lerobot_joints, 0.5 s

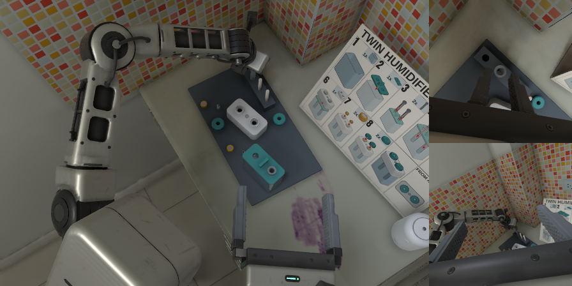R joints 79 12 -33 122 -118 71 41, 363 80 544, 40 91 -10, 89 -41 -17, 110. L joints -52 123 20 82 -82 44 54, 511 516 134, 31 23 -92, 60 -80 0, 27. Torso joints 471. Base. Camera 258 -7 1108, 8 34 -94, 93 -36 -5
{"right_j1.pos": 79.5, "right_j2.pos": 12.1, "right_j3.pos": -33.1, "right_j4.pos": 121.8, "right_j5.pos": -118.4, "right_j6.pos": 71.3, "right_j7.pos": 40.6, "right_grip.pos": 100, "left_j1.pos": -51.8, "left_j2.pos": 122.9, "left_j3.pos": 20.0, "left_j4.pos": 81.5, "left_j5.pos": -82.4, "left_j6.pos": 44.0, "left_j7.pos": 53.8, "left_grip.pos": 25, "t1.pos": 471.2, "forward.pos": 0.0, "left.pos": 0.0, "turn_left.pos": 0.0}

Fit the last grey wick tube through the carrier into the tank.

{"right_j1.pos": 79.5, "right_j2.pos": 12.1, "right_j3.pos": -33.1, "right_j4.pos": 121.8, "right_j5.pos": -118.4, "right_j6.pos": 71.4, "right_j7.pos": 40.6, "right_grip.pos": 100, "left_j1.pos": -59.1, "left_j2.pos": 124.8, "left_j3.pos": 22.0, "left_j4.pos": 76.5, "left_j5.pos": -80.1, "left_j6.pos": 40.2, "left_j7.pos": 51.7, "left_grip.pos": 29, "t1.pos": 471.3, "forward.pos": 0.0, "left.pos": 0.0, "turn_left.pos": 0.0}
